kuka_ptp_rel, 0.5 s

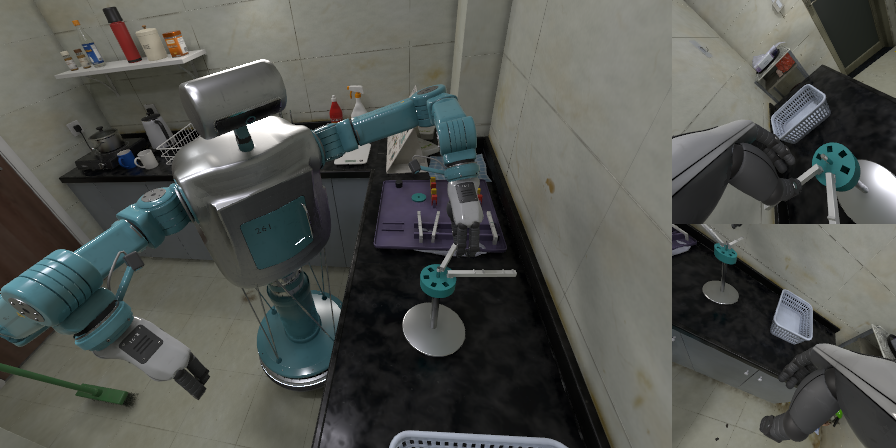R joints 101 62 -60 102 93 -97 13, 490 -309 312, -24 -9 -97, 84 47 -26, 52, tips 15 14 124, 21 80 125, 4 80 125. L joints 126 59 -102 102 94 -58 13, 571 248 289, 6 1 -100, -84 53 -4, 20, tips 15 -30 125, 24 -65 126, 6 -64 125. Torso joints 226. Base. Camera 858 -181 766, -69 36 -62, 55 82 -14

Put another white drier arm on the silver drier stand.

R: PTP_REL {A1 0.12, A2 -0.08, A3 0.03, A4 -0.17, A5 0.02, A6 -0.12, A7 -0.06}
R: GRIP(51.9)
L: PTP_REL {A1 8.05, A2 18.19, A3 -3.21, A4 4.84, A5 -7.41, A6 -9.80, A7 8.55}
L: GRIP(20.3)
SET_torso({t1 -0.9})
